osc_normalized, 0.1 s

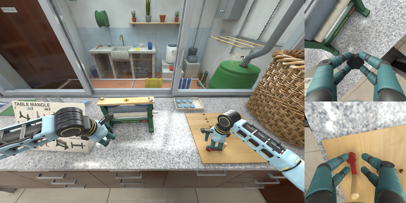R 429 -350 58, 0 0 -100, 99 -17 0, 28, tips 18 -22 131, 19 22 131, -19 22 131, -19 -22 131. L 414 203 192, 37 -15 -91, -74 -65 -19, 16, tips 19 16 130, 19 -16 130, -19 -17 131, -19 18 131. Base. Camera 138 -2 633, 76 -1 -65, -2 -100 0

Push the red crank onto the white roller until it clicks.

[-0.013, 0.004, -0.010, 0.000, -0.007, 0.045, 0.50, 0.000, 0.000, 0.000, 0.000, 0.000, 0.000, 0.000, 0.000, 0.000, 0.000, 0.000, 0.000, 0.000, 0.000, 0.000, 0.000, 0.000, 0.000, 0.99, 0.000, 0.000, 0.000, 0.000, 0.000, 0.000, 0.000, 0.000, 0.000, 0.000, 0.000, 0.000, 0.000, 0.000, 0.000]
